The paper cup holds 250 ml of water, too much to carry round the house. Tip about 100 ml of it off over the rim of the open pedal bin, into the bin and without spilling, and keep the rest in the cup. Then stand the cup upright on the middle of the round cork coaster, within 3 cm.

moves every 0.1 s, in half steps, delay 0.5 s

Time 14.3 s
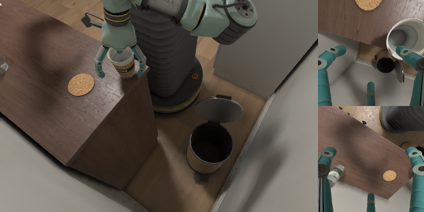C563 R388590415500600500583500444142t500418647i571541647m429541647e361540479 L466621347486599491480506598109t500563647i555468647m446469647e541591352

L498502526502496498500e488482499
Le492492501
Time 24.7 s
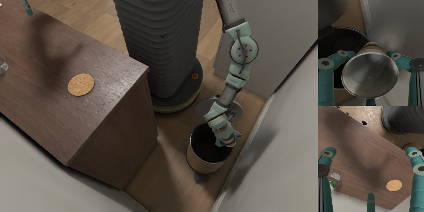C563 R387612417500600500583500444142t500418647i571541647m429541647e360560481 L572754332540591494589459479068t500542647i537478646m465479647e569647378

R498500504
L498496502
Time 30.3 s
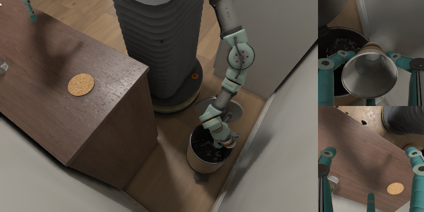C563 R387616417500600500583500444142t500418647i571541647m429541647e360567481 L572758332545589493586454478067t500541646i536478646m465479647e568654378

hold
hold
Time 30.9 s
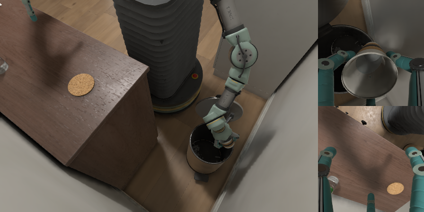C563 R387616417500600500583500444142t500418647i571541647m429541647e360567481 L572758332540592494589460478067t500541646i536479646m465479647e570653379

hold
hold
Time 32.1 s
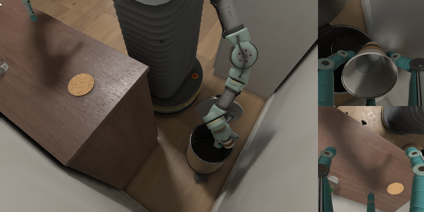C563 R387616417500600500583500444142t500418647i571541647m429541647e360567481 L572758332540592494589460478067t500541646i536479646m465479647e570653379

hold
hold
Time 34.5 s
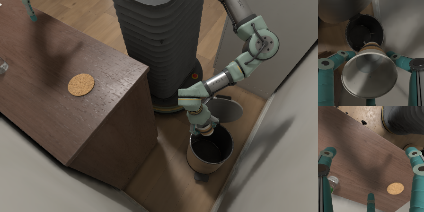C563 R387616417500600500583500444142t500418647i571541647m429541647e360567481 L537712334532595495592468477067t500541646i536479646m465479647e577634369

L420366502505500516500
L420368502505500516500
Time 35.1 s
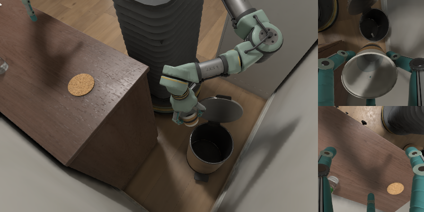C563 R387616417500600500583500444142t500418647i571541647m429541647e360567481 L518681334521598498595479477067t500541646i536479646m465479647e572621361

L404378509503500516500
L401382511505500516500
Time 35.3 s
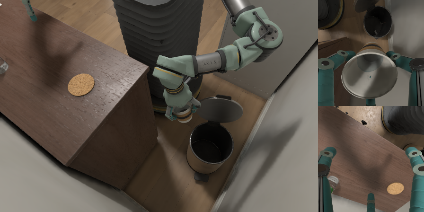C563 R387616417500600500583500444142t500418647i571541647m429541647e360567481 L511671334517599500596484476067t500541646i536479646m465479647e569616358

L393388516503500514500t500493499i490504498m510506498e408444480
L387396520503500512500e401446485
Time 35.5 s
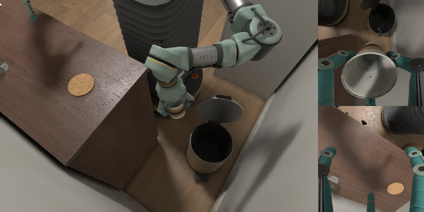C563 R387616417500600500583500444142t500418647i571541647m429541647e360567481 L503659333512599501596489476067t500542646i537479646m465479647e563608354

L379410524
L372424529500502506500
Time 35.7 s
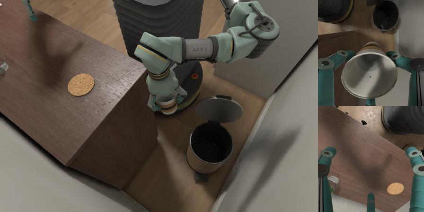C563 R387616417500600500583500444142t500418647i571541647m429541647e360567481 L497652334508600502597492476067t500542646i537479646m465479647e560606353

L364444536
L361462542i491506499m510505498
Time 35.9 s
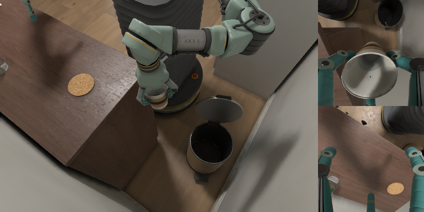C563 R387616417500600500583500444142t500418647i571541647m429541647e360567481 L487641335503600503597498476067t500542646i536479646m465479647e551598351

L359484546
L357500548e359502524
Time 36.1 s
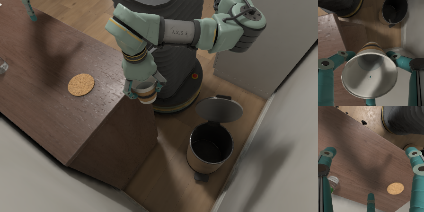C563 R387616417500600500583500444142t500418647i571541647m429541647e360567481 L478633336500600504597501476067t500542646i536478646m465479647e543594350

R502498502 L359516550e356518530
L361526548
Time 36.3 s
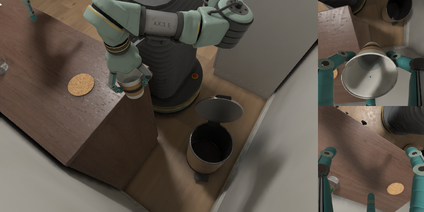C563 R387616417500600500583500444142t500418647i571541647m429541647e360567481 L467628338499600504597502475067t500542646i536478646m465479647e534589349

L369530543
L380528536
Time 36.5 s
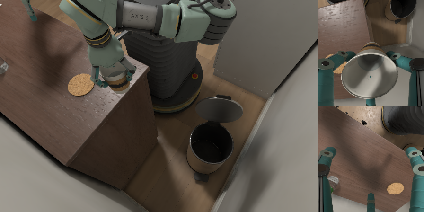C563 R387616417500600500583500444142t500418647i571541647m429541647e360567481 L456626342499600504597502475067t500542646i536478647m465479647e523587350

L404522529
L431512519
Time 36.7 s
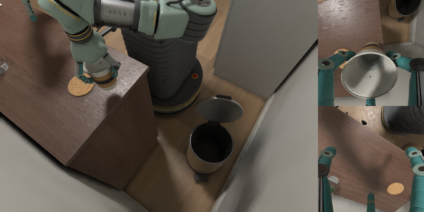C563 R387616417500600500583500444142t500418647i571541647m429541647e360567481 L447627344499600504597502475067t500542646i536478647m465479647e518586351

L461504511
hold
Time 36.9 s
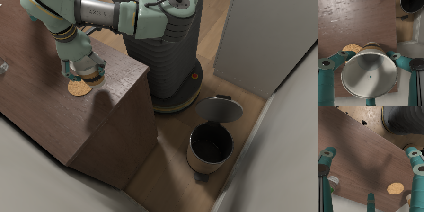C563 R387616417500600500583500444142t500418647i571541647m429541647e360567481 L436629348500600504597501475067t500542646i536478647m465479647e506588354

hold
hold
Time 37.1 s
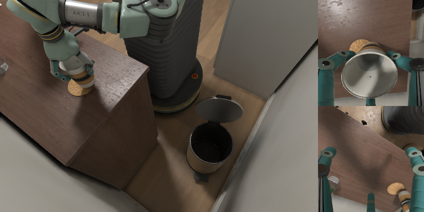C563 R387617417500600500583500444142t500418647i571541647m429541647e360567481 L426632351500600504597501475067t500542646i536478647m465479647e496590358

hold
hold
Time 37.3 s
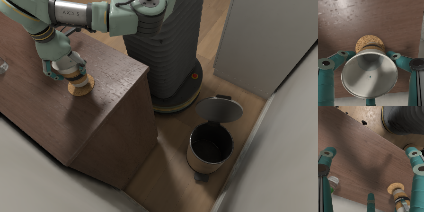C563 R387617417500600500583500444142t500418647i571541647m429541647e360567481 L420633352500600504597501475067t500542646i536478647m465479647e488590362

L502502502
L502510502
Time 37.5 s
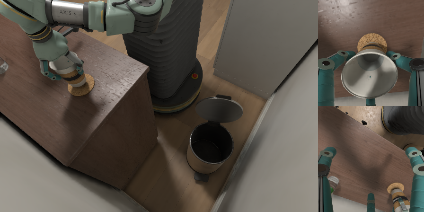C563 R387616417500600500583500444142t500418647i571541647m429541647e360567481 L419633352499600504597502475067t500542646i536478647m465479647e487590362

L502518502
L502524502
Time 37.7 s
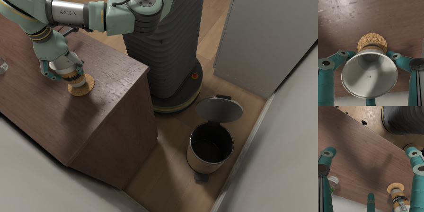C563 R387616417500600500583500444142t500418647i571541647m429541647e360567481 L419633352499600504597502475067t500542646i536479647m465479647e487591362

L504520502
L504516500
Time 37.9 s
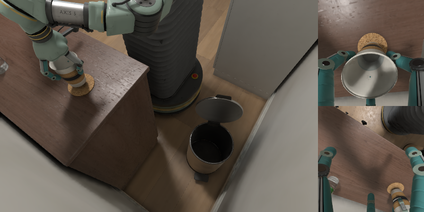C563 R387616417500600500583500444142t500418647i571541647m429541647e360567481 L419633352499600504597502475067t500542646i536479647m465479647e487591362

hold
hold
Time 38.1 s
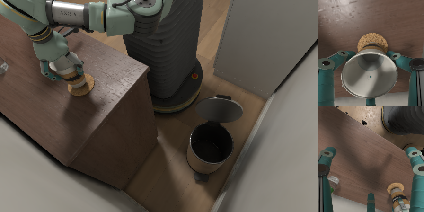C563 R387616417500600500583500444142t500418647i571541647m429541647e360567481 L419634352499600504597502475067t500542646i536479647m465479647e487591362

hold
L502500502t500495499i493504498m507505498
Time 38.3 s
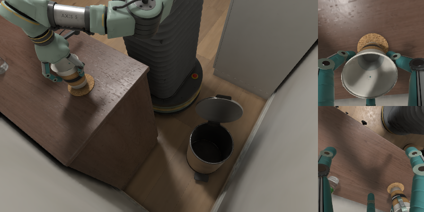C563 R387616417500600500583500444142t500418647i571541647m429541647e360567481 L418636352499600504597502475067t500542646i536479647m465479647e487593362

Lt500498500i498501500m502502500
Lt500501500i501500500m499499500
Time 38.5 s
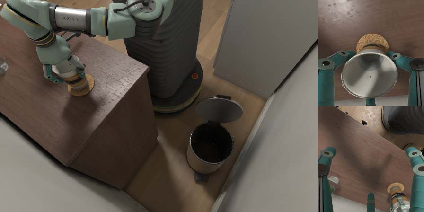C563 R387616417500600500583500444142t500418647i571541647m429541647e360567481 L419638352499600504597502475067t500542646i536479647m465479647e487594362

Lt500502500i502499500m498498500
Lt500503500i503498500m498498500
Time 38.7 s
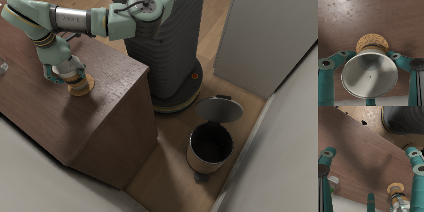C563 R387616417500600500583500444142t500418647i571541647m429541647e360567481 L419638352499600504597502475067t500542646i536479647m465479647e487594362

L504498502t500504500i504498500m497498500
Lt500511500i509495500m490494500
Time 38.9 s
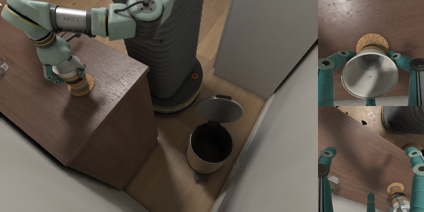C563 R387616417500600500583500444142t500418647i571541647m429541647e360567481 L419638352499600504597502475067t500542646i536479647m464479646e487594362

Lt500511500i509495500m490494500
Lm492496500
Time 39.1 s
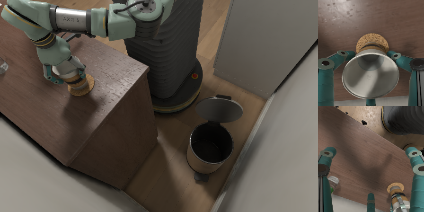C563 R387616417500600500583500444142t500418647i571541647m429541647e360567481 L418638352499600504597502475071t500544646i538478647m463478647e487594362

hold
L504494502t500503500i504498500m496498500
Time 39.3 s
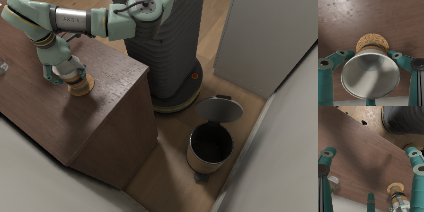C563 R387616417500600500583500444142t500418647i571541647m429541647e360567481 L418638352499600504597502475074t500545646i539477647m462477647e487594362

L504484502t500511500i510494500m490494500
L504466502t500514500i512493500m488493500
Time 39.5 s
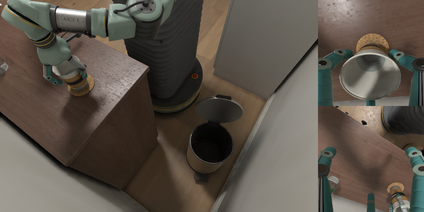C563 R387616417500600500583500444142t500418647i571541647m429541647e360567481 L418638352499600504597502475086t500552647i544474647m457474647e487594362

L502442502t500510500
L504418502
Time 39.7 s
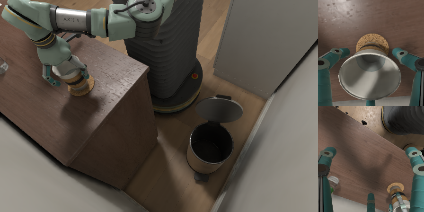C563 R387616417500600500583500444142t500418647i571541647m429541647e360567481 L418638352499600504597502475096t500556647i548472647m452472647e487594362

L506394500
L512380495
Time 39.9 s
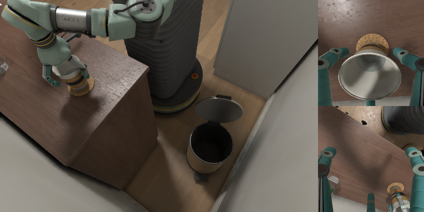C563 R387616417500600500583500444142t500418647i571541647m429541647e360567481 L419638352499600504597502475100t500558647i550471647m450471647e487594362

L521384488
L529398484
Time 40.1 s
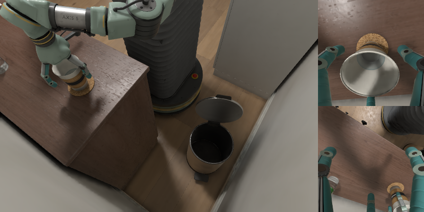C563 R387616417500600500583500444142t500418647i571541647m429541647e360567481 L419636352499600504597502475119t500568647i558466647m442466647e487593362

L531422484
L527444484
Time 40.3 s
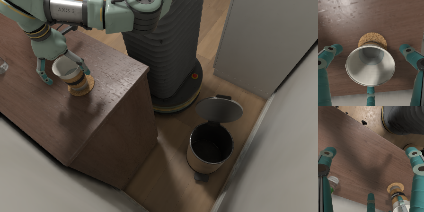C563 R387616417500600500583500444142t500418647i571541647m429541647e360567481 L419630352499600504597502475124t500570647i560465647m439465647e487589363

L519466491
hold
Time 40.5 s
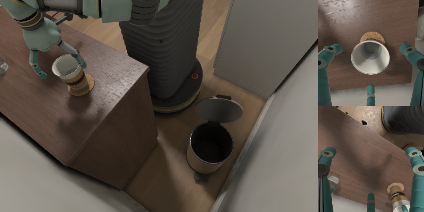C563 R387616417500600500583500444142t500418647i571541647m429541647e360567481 L419618352499600504597502475124t500570647i561465647m439465647e486579365

hold
hold
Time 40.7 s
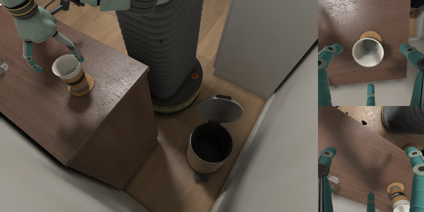C563 R387616417500600500583500444142t500418647i571541647m429541647e360567481 L421612351499600504597502475124t500570647i561465647m439465647e487576365

hold
hold
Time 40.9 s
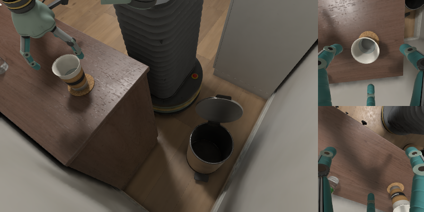C563 R387616417500600500583500444142t500418647i571541647m429541647e360567481 L423608349499600504597502475124t500570647i561465647m439465647e488572365

hold
L506498502
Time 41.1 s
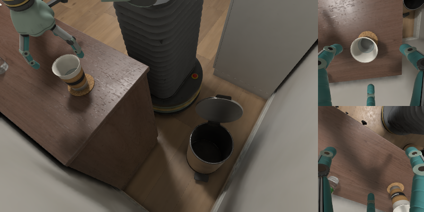C563 R387616417500600500583500444142t500418647i571541647m429541647e360567481 L424607349499600504597502475124t500570647i561465647m439465647e488571365

hold
hold
